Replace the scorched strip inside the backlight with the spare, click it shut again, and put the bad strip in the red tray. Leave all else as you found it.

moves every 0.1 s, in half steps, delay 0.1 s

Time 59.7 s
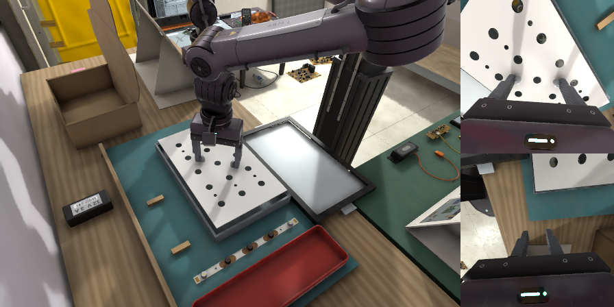C546 R485623438500600500415500448034e473516501 L494636375500600500403500523089e554535343

hold
hold
L501498501
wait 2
L503500500
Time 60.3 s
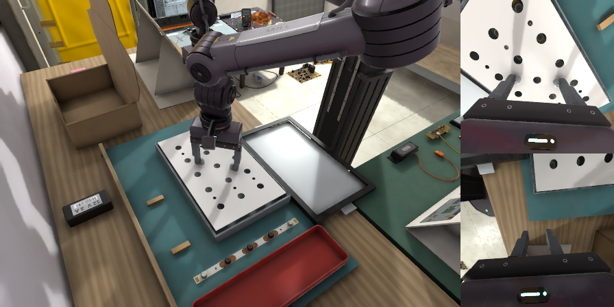C546 R485623438500600500415500448034e473516501 L494638375500600500403500523089e553536344

L501502499
L503504497501500499500
L503510500
L503516500
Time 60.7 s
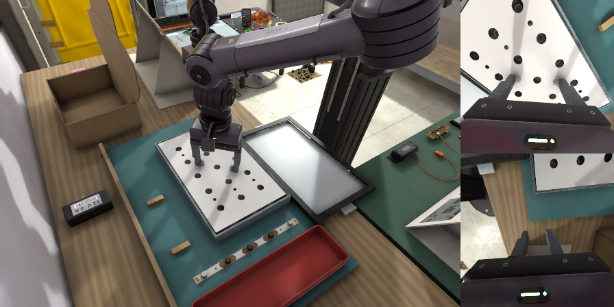C546 R485623438500600500415500448034e473516501 L494639374500600501403500523089e553537344

L503518500
L501516501
L501512501
L501506501
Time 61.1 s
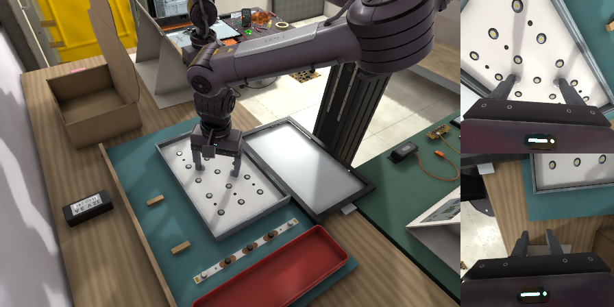C546 R485623438500600500415500448034e473516501 L494643374501600501403500523089e553539345

L501502501
hold
hold
R501498501500500500518 L501500501499500499515
hold
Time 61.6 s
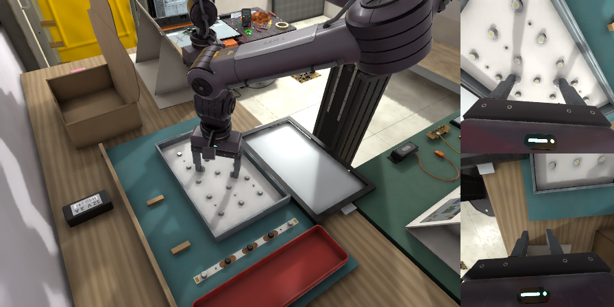C546 R485623438500600500415500448034e473516501 L494644374500600500403500523089e553539345

L501500501500500500500
hold
hold
hold
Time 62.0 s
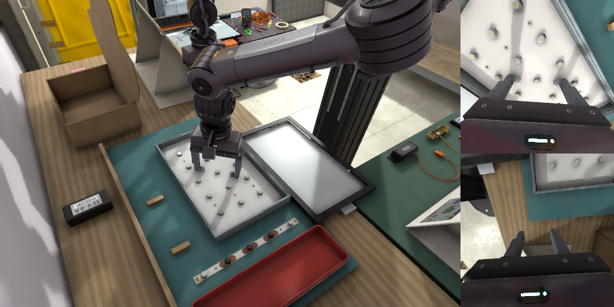C546 R485623438500600500415500448052e473516501 L494644374500600500403500523101e553539345

R513502498 L503490503
R531508493499500501500 L503480503
R555516485 L503464500
R577524475499500504500 L506446500
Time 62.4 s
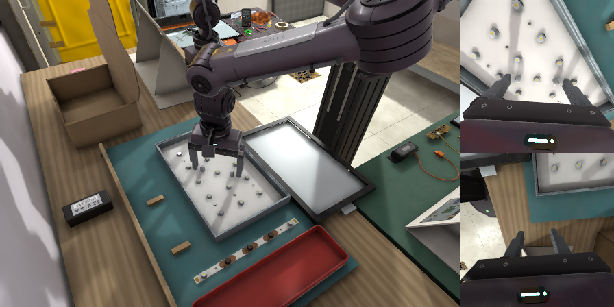C546 R488624437500600500415500448052e473517499 L494642374500600500403500523104e553538345

R592530470497500506500 L520444493500494500500
R598530470 L546458485500486500500e535476470
R596530472497500503500 L573478477499480501500
R595530473496500504500 L591496472500476503500
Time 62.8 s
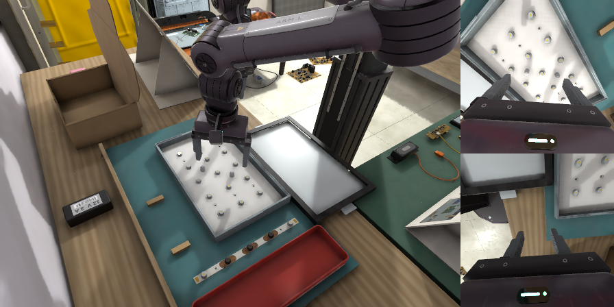C546 R507630431498600499415497448052e475524487 L499632372500600500402500518104e558533339

R584524476 L598504467500474503500
R563518482499500501500 L600506467499472501500
R536512490 L599506469499472501500
L599506469500472500500
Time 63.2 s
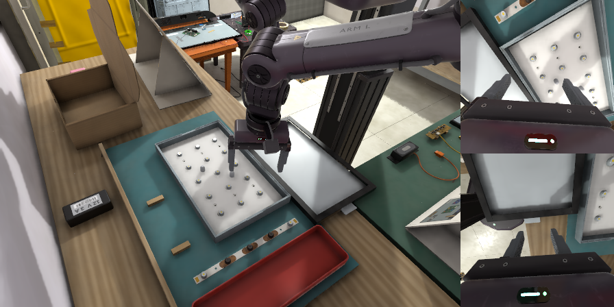C546 R525636425495600497415494448052e481533474 L520632365498600499400498498104e579532331

R502500504 L598504470500472503500
L599504469500474503500
L600506467499474501500
L599506469499472501500
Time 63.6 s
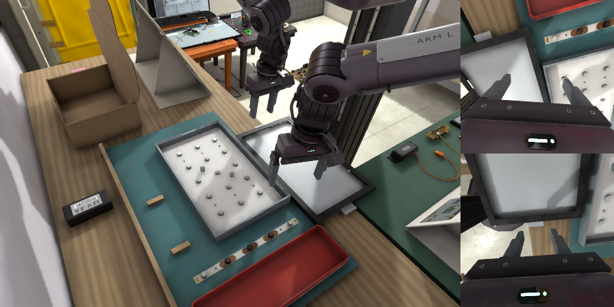C546 R526636425495600497415494448052e482534473 L542633358496600499403496476104e603528329

L599504469500472503500
R500498503 L599504469500472503500
L587504474499476501500
L564502480500484500500
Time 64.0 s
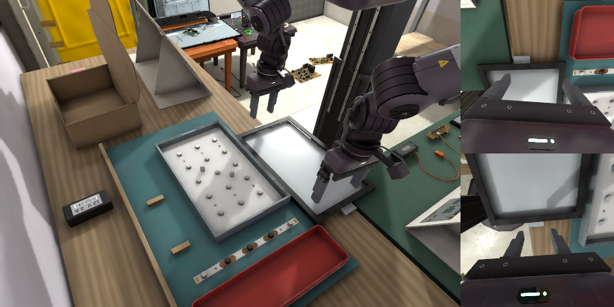C546 R527636424495600497415494448052e482534473 L565635350495600497411494456104e626520334

L539500490500490500500
L515500498
hold
hold
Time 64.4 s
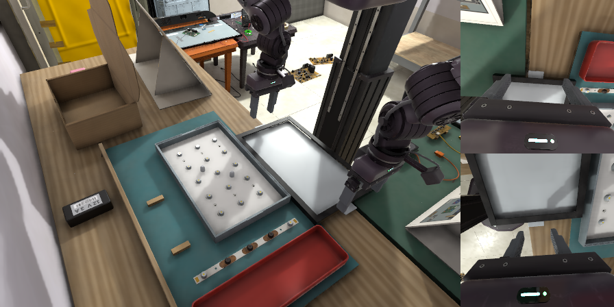C546 R527636425495600497415494448052e482534473 L574635347495600497415494448104e633516337

L501498501
R503500503 L501500501500500500460
R501504501 L501504501500500500460
R500510503 L500508503500500500460
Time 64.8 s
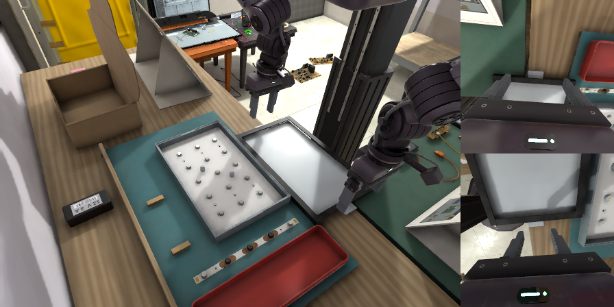C546 R527636425495600497415494448052e482534473 L574635347495600497415494448104e633516337

R499514504 L500512503500500500460
R499516501499500501500 L500516503500500500465
R499516501 L500516503
R500516503e505502491 L502516504
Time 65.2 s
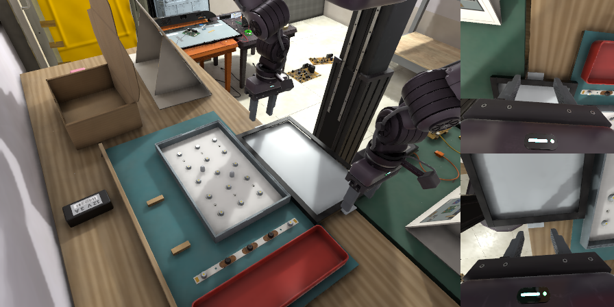C546 R526639425495600497415494448052e483536473 L574638347495600497415494448064e631517336

R500516503e505502491 L500516503499498501500
R501516501e504510498 L501516501
R500522503500498500500 L500520503
R499526504 L502524504
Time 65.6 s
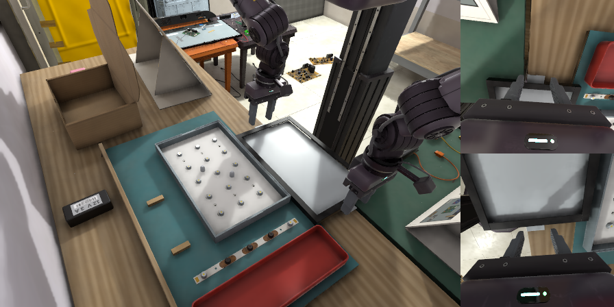C546 R526643425495600496415494448052e483537472 L574642347495600497415494447052e629519335

R500526503500500500500 L500526503
R501522501 L500522503
R501514501 L501512501
L501504501
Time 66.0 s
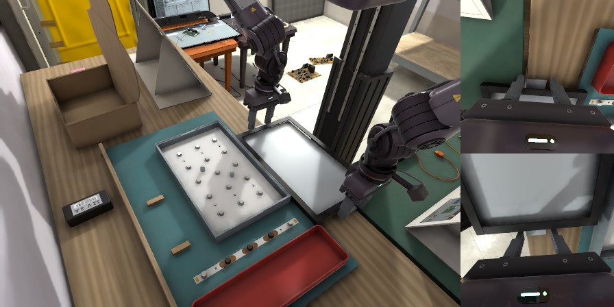C546 R526649425495600497415494448052e485540472 L574648347495600497415494447052e625521334

hold
R500500503
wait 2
R500500503500500500460 L500500503500500500460
R500500503500500500460 L500500503500500500460
R500500503500500500460 L500500503500500500460
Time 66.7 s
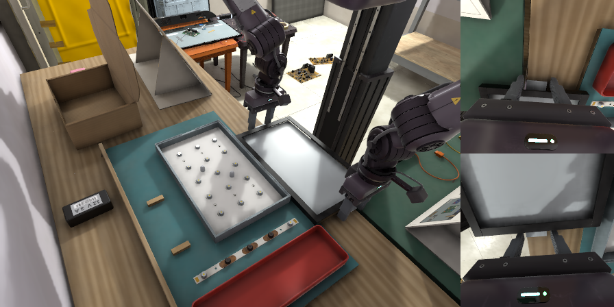C546 R526650425495600497415494448052e485541472 L574649347495600497415494447052e625522333

hold
hold
R503500503500500500460 L497498500499500501460
R497500500501500499461
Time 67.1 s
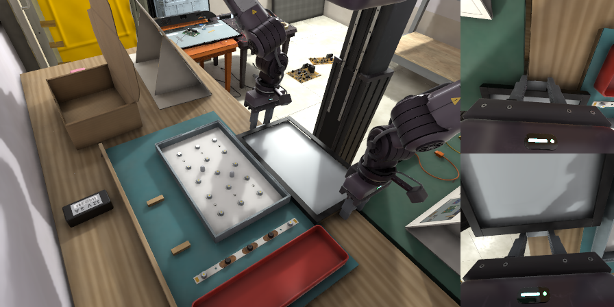C546 R526650425494600496415492448039e485541472 L574649347495600497415494448039e624522333

hold
R497494500 L499494501
R497486500 L499484501
R497470500 L500470500
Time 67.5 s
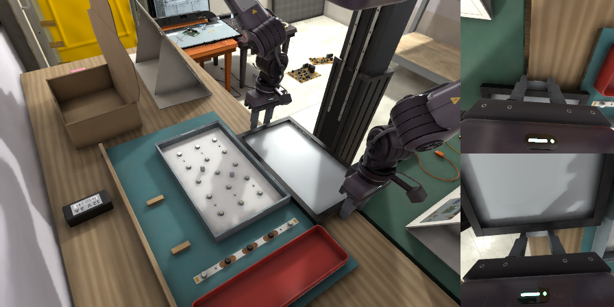C546 R526649425494600496415493448039e485541472 L574648347495600497415495448039e624522333

R499458501 L501460501
R499454501 L499454501
R492454500e489468503 L492454500
R473460497e486466509 L472460498
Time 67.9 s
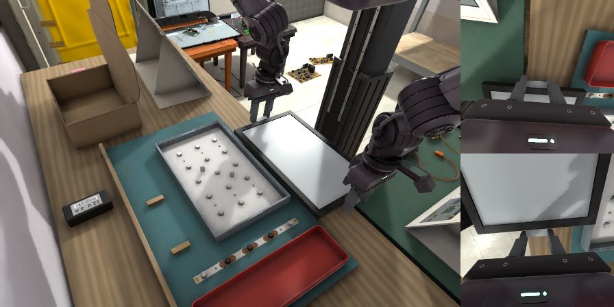C546 R525641424494600496415493447039e483537472 L573640347495600497415494447039e629518335

R449468491501500496500e484468521 L446468491500500500500
R430476488 L429476489501500499500
R423484486501500496500 L421484485501500499500
R423490486501502496500 L420490487
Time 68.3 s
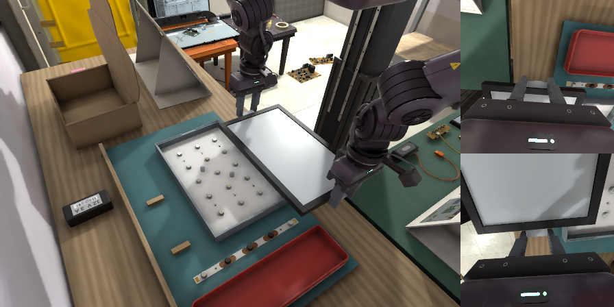C546 R513634422495600497415494447039e480529476 L561633344496600498415496447039e625520333

R423494486501502496500 L421494485500500500500e426520481
R423496486503502497500 L421496485
R421498485503502497500e500488497 L420496484499500501500
R420498487e502490489 L420498487500500500500
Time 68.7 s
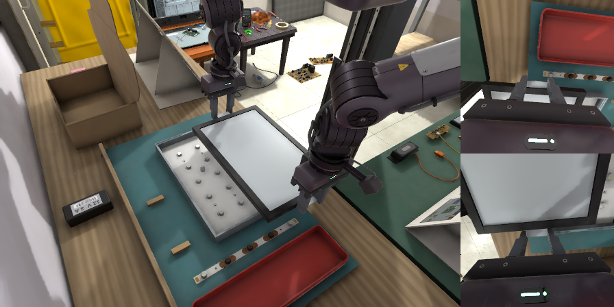C546 R495634418497600498415497447039e478527480 L543633340498600499415498447039e609525329

R420498487504502496500e505496486 L419496485
R424500488e508498483 L423498486
R429502489503504497500 L427502488499502501500
R447506492 L444506493
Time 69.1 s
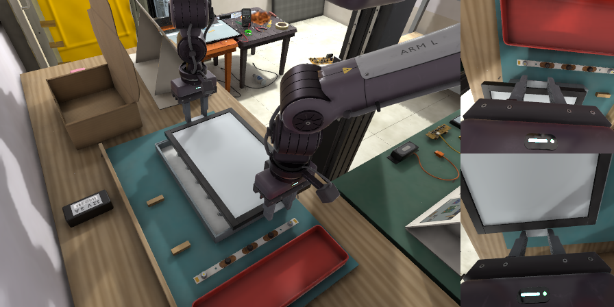C546 R477634414499600500415499447039e478525478 L525633337500600500415500447039e592528328

R470510497 L469510496499500501500
R489508501 L489508501
R499502501501502499500
hold
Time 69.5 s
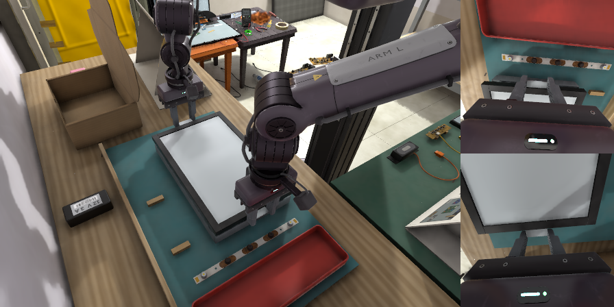C546 R470636413499600500415500447039e479526476 L518635335500600500415500447039e583530330

hold
hold
hold
R502502504 L499502501
R502506504 L496506502499502501500
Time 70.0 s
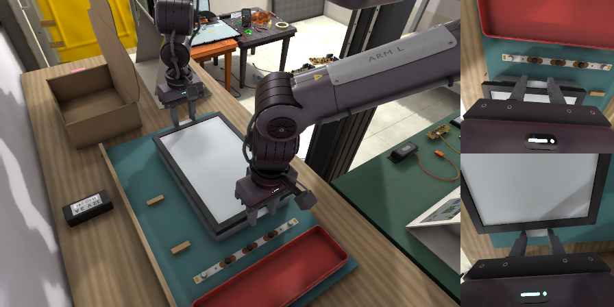C546 R470636413500600500415500447039e480527475 L518635335500600500415500447039e583530330

R500512506500504497500 L496510502
R499514504 L497514503
R500514503 L499514501
R503510503 L501510501
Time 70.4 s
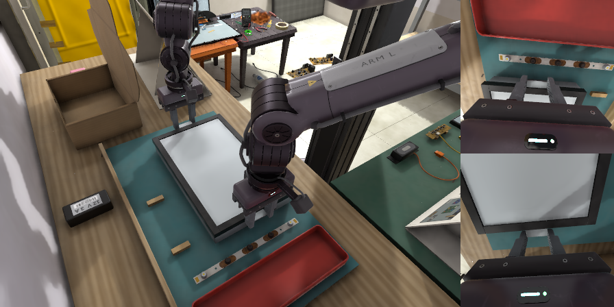C546 R470639413500600500415500448039e480528475 L517638335500600501415501448039e581531330

R504506504 L503506503
R503504503 L504504504
R503502503
R503500503 L503500503
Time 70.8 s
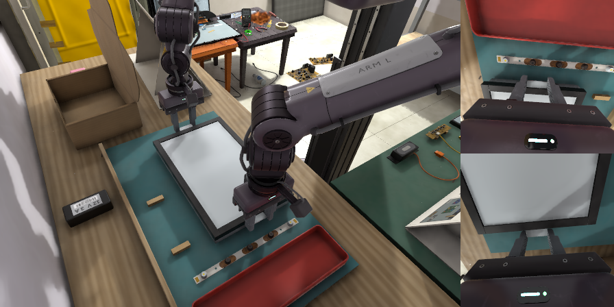C546 R470641413500600500415500448039e480530475 L518640335500600500415501448039e581532331

R503502503 L502502504
R503504503 L502504504
R502504504 L500504503
L500504503
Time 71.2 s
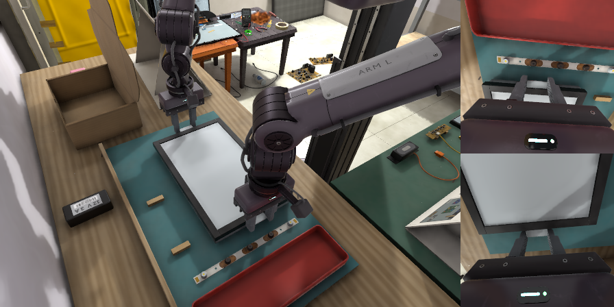C546 R470642413500600500415500448039e481531474 L518641335500600500415500448039e581532331

R501502501
hold
hold
R500498503 L500498503
hold
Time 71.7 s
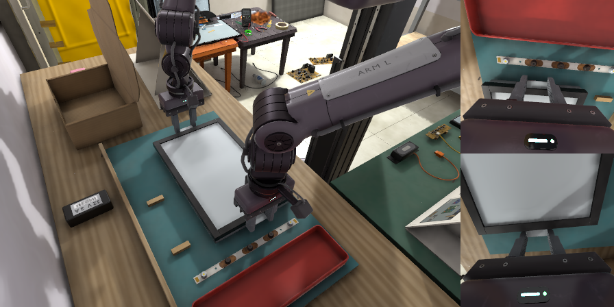C546 R470643413500600500415500448039e481531474 L518642335500600500415500448039e581533331

hold
hold
L500496503499500501500
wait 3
R502498504500500500515 L500498503500500500515
hold
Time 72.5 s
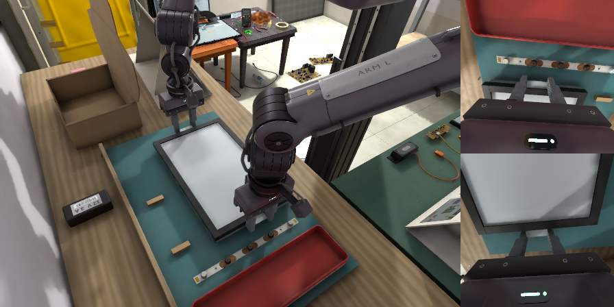C546 R470643413500600500415500448039e481531474 L518641335500600500415500448039e581533331

hold
hold
hold
L503498503
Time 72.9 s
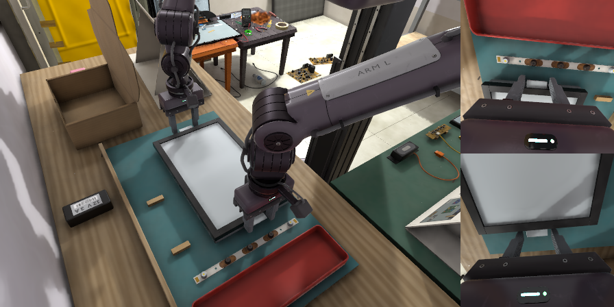C546 R470643413500600500415500448054e481531474 L518642336500600500415500448054e581533331

R501496501
R501490501 L503490500
R501482501 L501482499
R503472500 L499474504
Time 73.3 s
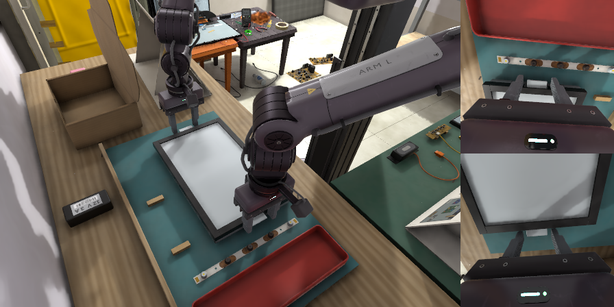C546 R470641413500600500415500448054e481530474 L518640335500600500415500447054e582532331

R507468495 L495472514
R513478485 L490482523
R516494479 L487496526
R512508484 L491508519
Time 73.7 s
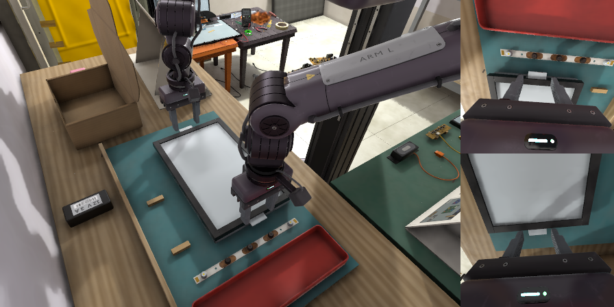C546 R472636410500600500415500448054e480528474 L516636338500600500415500448054e582531330

R507516493 L498516509
R503516500 L502516504
R502512504 L502512504
R502510504 L502510504
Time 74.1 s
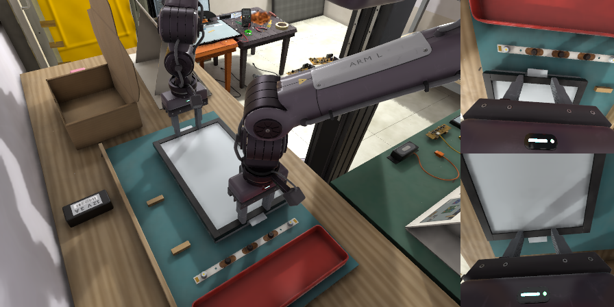C546 R473639408500600500415500448054e482530471 L515639340500600500415500447054e579533331

R502512504 L502512504
hold
hold
R502500504 L502500504500500500470
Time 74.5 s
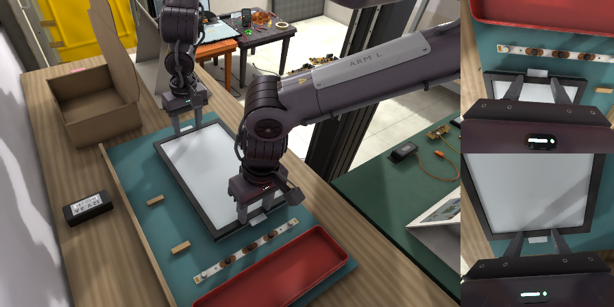C546 R473639408500600500415500448054e482530471 L515639340500600500415500447054e579533331

R502488504 L503486503
R502464504 L501462501500496500500
R503440506 L501442501500490500500
R509426514e487454518 L503448494500474500500
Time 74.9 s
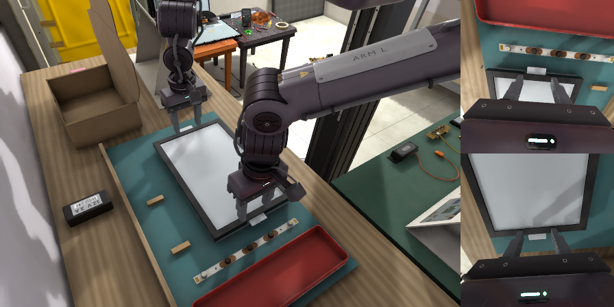C546 R473634408500600500415500448054e481528472 L515634339500600500416500446052e580531331

R512420522e484450523 L499466486500456500500
R513422528e484454532 L496480480500444500500
R518430533e486460539 L496486478500438500500e493504502
R528450550e487472550 L498490479500438500500e493500502
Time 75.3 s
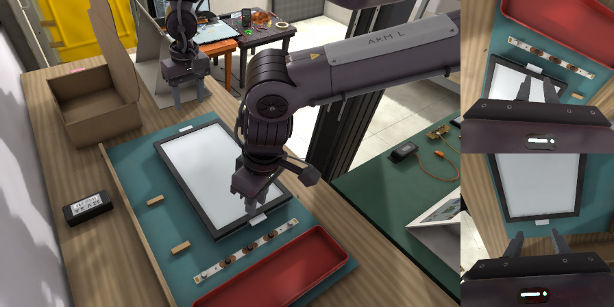C546 R476617413500600500415500448054e477517479 L515627336500600500440500420024e583529330

R535470562e487482556 L499494480500438500500e490500502
R532486557e489492547 L498494482500438500500
R523494543e494496530 L496494480500438500500
R512498522 L496496478499436499500
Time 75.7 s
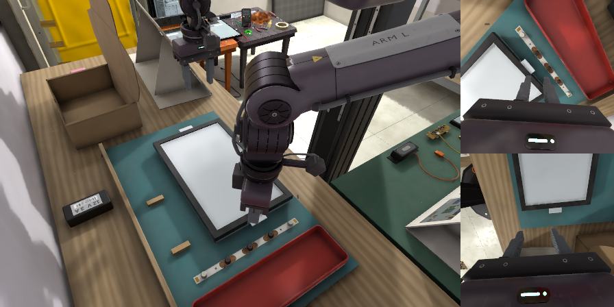C546 R482611424500600500415500448054e474513491 L514626331500600500485500401024e583529330

R505500507 L496498478499436499500
L496498478500438500500
L498496479499442501500
L499494486499452501500
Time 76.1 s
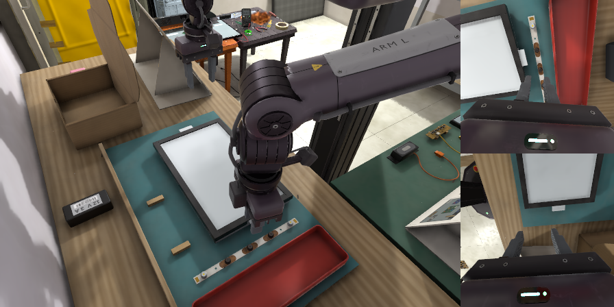C546 R483611426500600500415500448054e474512493 L513626325500600500533500406024e582531330

L501496493500468500500
L501496499500484500500
hold
L500498503
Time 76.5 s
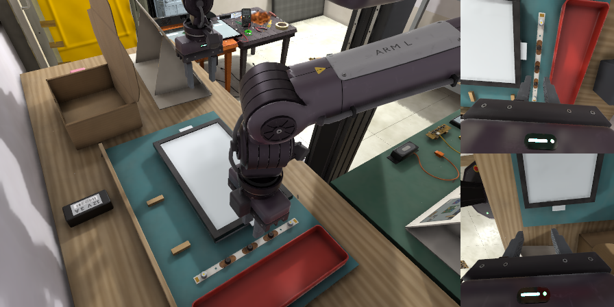C546 R483611426500600500415500448054e474512493 L512625323500600500552500415024e582531330

hold
hold
hold
R502498504
hold
R502498504 L502496504
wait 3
L501512501
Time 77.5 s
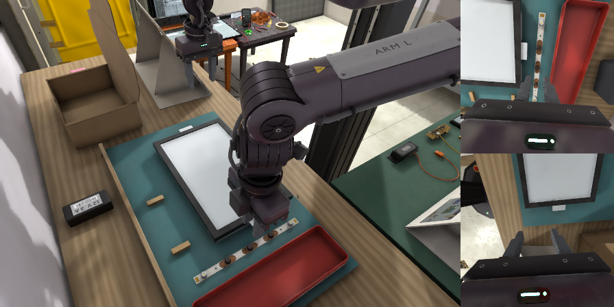C546 R483611426500600500415500448054e474512493 L512625323500600500552500415024e582531330

L501530501
L502548504
L501560501
L501560501
